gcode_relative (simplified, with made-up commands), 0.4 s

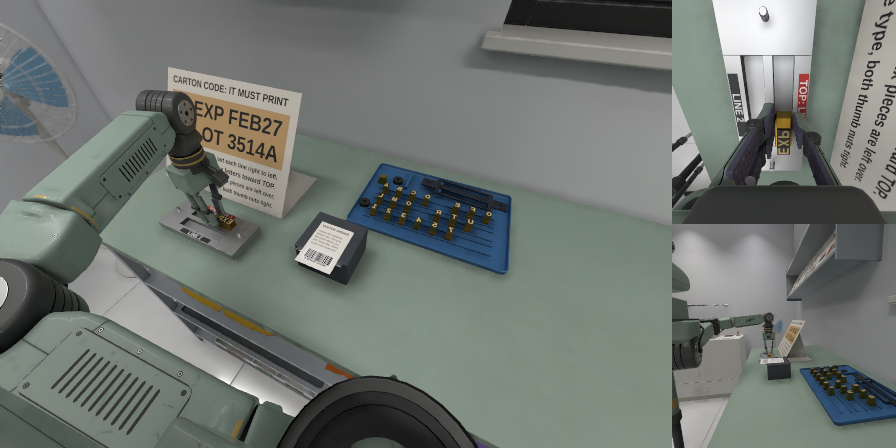R 562 468 867, 0 0 -100, 99 -10 0, 24. Base. Head 21 46. Camera 231 28 1318, 64 24 -73, 35 -94 0

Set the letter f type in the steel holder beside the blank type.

G91 G1 X2.4 Y-4.2 Z37.6
